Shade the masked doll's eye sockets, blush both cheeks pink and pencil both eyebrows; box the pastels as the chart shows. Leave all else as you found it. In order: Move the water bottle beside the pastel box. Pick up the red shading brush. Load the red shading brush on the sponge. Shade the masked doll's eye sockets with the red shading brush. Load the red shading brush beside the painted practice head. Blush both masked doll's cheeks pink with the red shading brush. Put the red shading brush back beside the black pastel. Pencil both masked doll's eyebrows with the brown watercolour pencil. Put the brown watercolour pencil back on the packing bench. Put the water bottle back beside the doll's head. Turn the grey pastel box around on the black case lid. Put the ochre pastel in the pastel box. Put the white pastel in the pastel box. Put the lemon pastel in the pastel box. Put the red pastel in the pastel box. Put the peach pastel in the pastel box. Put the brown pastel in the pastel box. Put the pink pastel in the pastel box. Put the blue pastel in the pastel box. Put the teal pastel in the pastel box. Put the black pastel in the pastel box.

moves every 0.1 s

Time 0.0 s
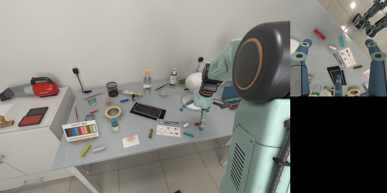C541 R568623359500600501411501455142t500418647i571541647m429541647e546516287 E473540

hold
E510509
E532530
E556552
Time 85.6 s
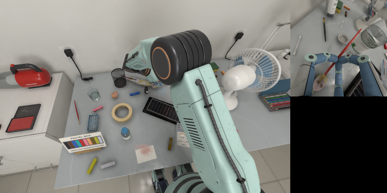C556 R531637375576562516515507401001t500489632i504505632m493504632e518544307 E490556

R501500498
R500500500
R499500502
R500501501
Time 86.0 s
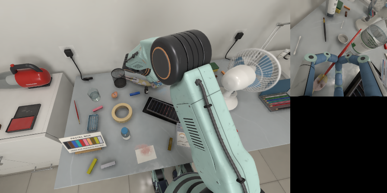C556 R531637375576562516515507401001t500489632i504505632m493504632e518544307 E490556

R502500499
R501500500
R499500502
R499501502
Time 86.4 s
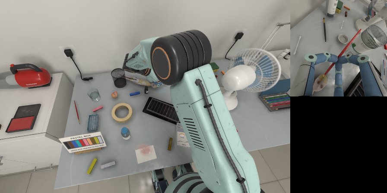C556 R531637376576562516515507401001t500489632i504505632m493504632e518544307 E490556

R501501501
hold
hold
hold
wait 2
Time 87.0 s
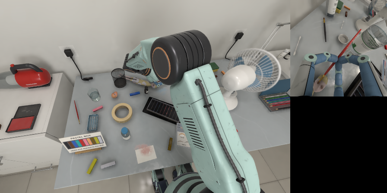C556 R532637376576562516515507401001t500489632i504505632m493504632e518544307 E490556

R500498500
R501496501
R506495506
R511495510
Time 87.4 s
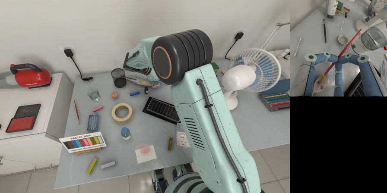C556 R533636377576562516515507401001t500489632i504505632m493504632e519544307 E490556

R513496511
R511496509
R506498505
hold
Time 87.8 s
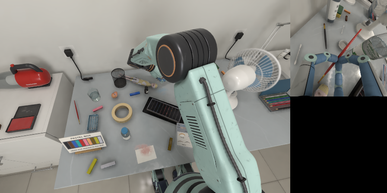C556 R537634380576563516515507401001t500489632i504505632m493504632e521544308 E490556

R500500500
hold
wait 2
R496501497
R492502493499500500500
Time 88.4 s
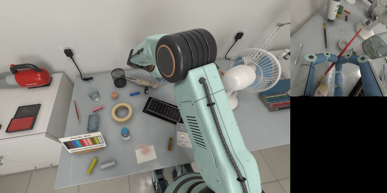C556 R536634379576562516515507401001t500489632i504505632m493504632e521544308 E490556

R490503491
R491503492
R492503493
R492502494
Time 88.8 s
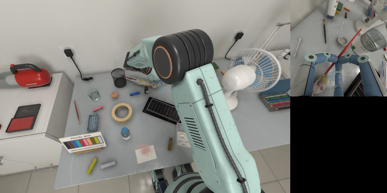C556 R532636376577562515515506401001t500489632i504505632m493504632e519543307 E490556

R495502495
R498503498
R499503501
R498503503
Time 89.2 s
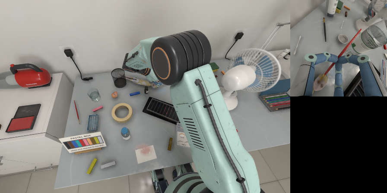C556 R531637376577563515515506401001t500489632i504505632m493504632e518544307 E490556

R500501502
R502500500
R501500500
R499500502
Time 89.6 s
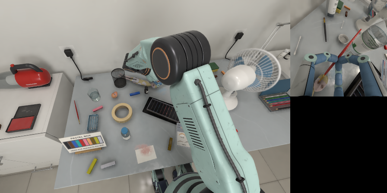C556 R531637376576563515515506401001t500489632i504505632m493504632e518544308 E490556

R499500501
R501500499
R500500499
R498500500
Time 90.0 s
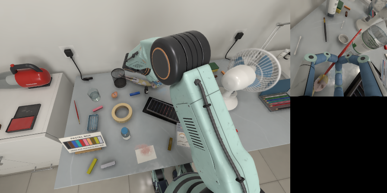C556 R531637376576563515515506401001t500489632i504505632m493504632e518544308 E490556

R499500500
R502500498
R501499499
R498499500
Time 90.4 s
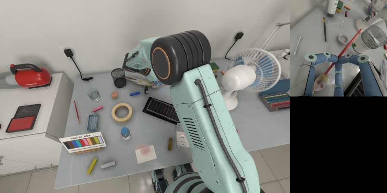C556 R531637376576563515515506401001t500489632i504505632m493504632e518544307 E490556

R499500498
R501500497
R500499498
R498499500
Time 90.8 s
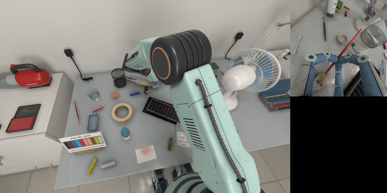C556 R531637375576563515515506401001t500489632i504505632m493504632e518544307 E490556

R499500499
R502501498
R501500499
R499499501
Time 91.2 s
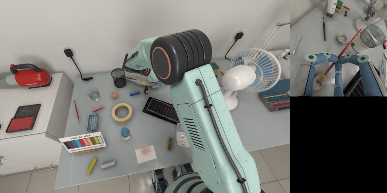C556 R531636375576563515515506401001t500489632i504505632m493504632e518543307 E490556

R499500500
R501501499
R501500500
R499499502
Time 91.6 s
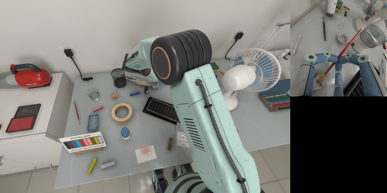C556 R531636375576563515515506401001t500489632i504505632m493504632e518543307 E490556

R500500501
R501501499
R501501500
R499500503
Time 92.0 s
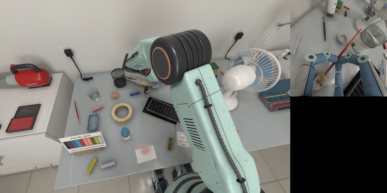C556 R531637375576563515515506401001t500489632i504505632m493504632e518544307 E490556

hold
R502501500
hold
hold
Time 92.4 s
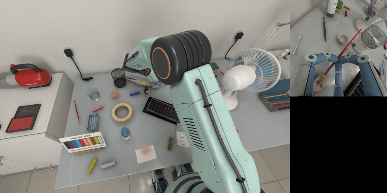C556 R531637375576563515515506401001t500489632i504505632m493504632e518544307 E490556

hold
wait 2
R499500502
R498501504
R499501502
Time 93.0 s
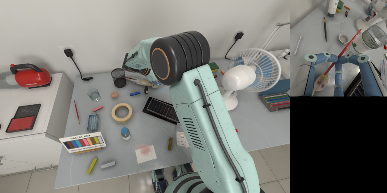C556 R531637376576563515515506401001t500489632i504505632m493504632e518545308 E490556

R501500499
R500500500
R499500502
R500500501
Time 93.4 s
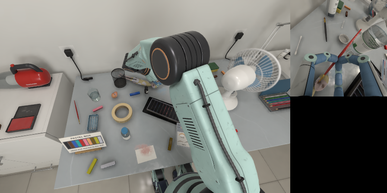C556 R531637376576563515515506401001t500489632i504505632m493504632e518545308 E490556

R501500499
R500500499
R498500500
R499500500
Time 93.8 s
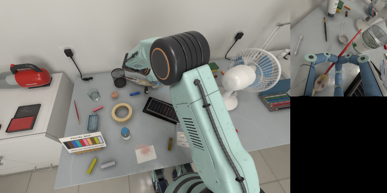C556 R531637376576563515515506401001t500489632i504505632m493504632e518545308 E490556

R502499498
R501499499
R498499500
R499500498
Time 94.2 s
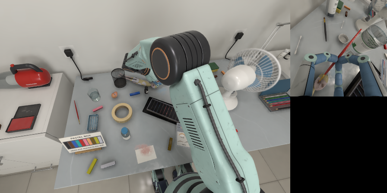C556 R531637376576563515515506401001t500489632i504505632m493504632e518544307 E490556

R501500497
R500499498
R498499500
R499500500
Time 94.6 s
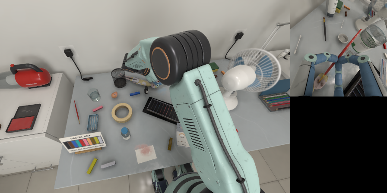C556 R531636375576563515515506401001t500489632i504505632m493504632e518544307 E490556

R502501498
R501500499
R499499501
R499500500
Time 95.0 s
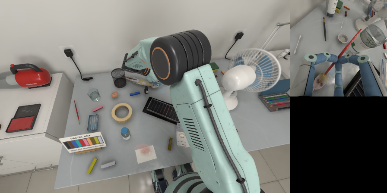C556 R531636375576563515515506401001t500489632i504505632m493504632e518544307 E490556

R501501498
R501500500
R499499502
R500500501
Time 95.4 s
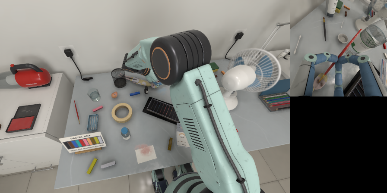C556 R531636375576563515515506401001t500489632i504505632m493504632e518544307 E490556

R501501499
R501501500
R499500502
R499500502
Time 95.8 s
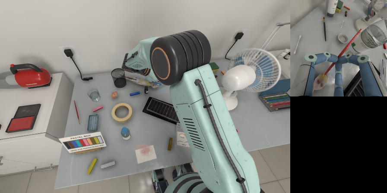C556 R531637375576563515515506401001t500489632i504505632m493504632e518544307 E490556

R501501501
R502501500
hold
hold
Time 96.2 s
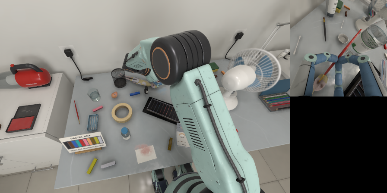C556 R531637375576563515515506401001t500489632i504505632m493504632e518544307 E490556

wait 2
R499500502
R499501503
R500501501
R501500500
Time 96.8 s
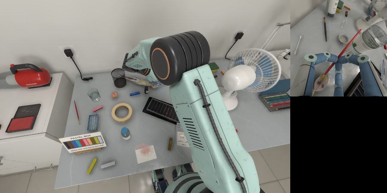C556 R531637376576563515515506401001t500489632i504505632m493504632e518545308 E490556

hold
R499500502
R499500501
R501500499
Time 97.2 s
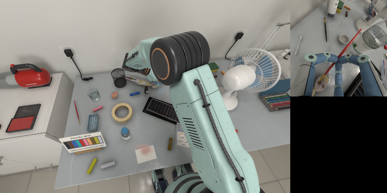C556 R531637376576563515515506401001t500489632i504505632m493504632e518545308 E490556

R500500499
R499500500
R499500500
R501500498
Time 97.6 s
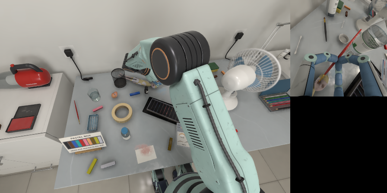C556 R531637376576563515515506401001t500489632i504505632m493504632e518545308 E490556

R500499499
R498499500
R499499498
R502500497
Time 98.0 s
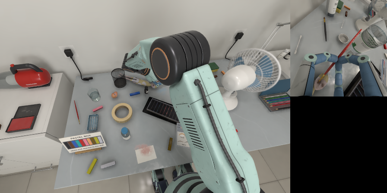C556 R531637375576563515515506401001t500489632i504505632m493504632e518544307 E490556

R500499498
R498499500
R499500499
R502501498
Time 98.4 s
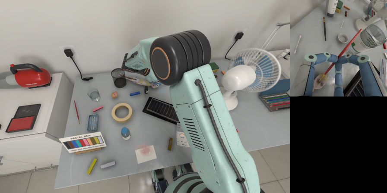C556 R531637375576563515515506401001t500489632i504505632m493504632e518544307 E490556

R501500499
R499499501
R499500500
R501501499
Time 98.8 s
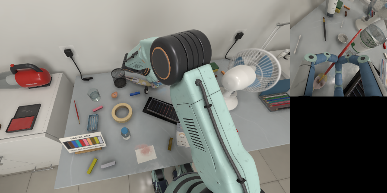C556 R531636375576563515515506401001t500489632i504505632m493504632e518544307 E490556

R500500500
R499500502
R500500501
R502501499
